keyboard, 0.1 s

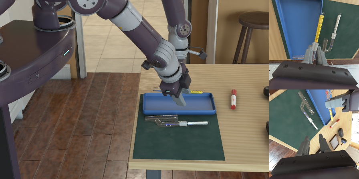R 133 644 1227, 33 83 44, 39 -55 74, 34. L 122 712 1411, -7 99 -10, -16 -11 -98, 17. Base. Camera 1534, -1 45 89, 100 3 0

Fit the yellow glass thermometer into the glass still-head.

R> d1 s2 L> d1 f14 w6 i1 q1 l1 x17
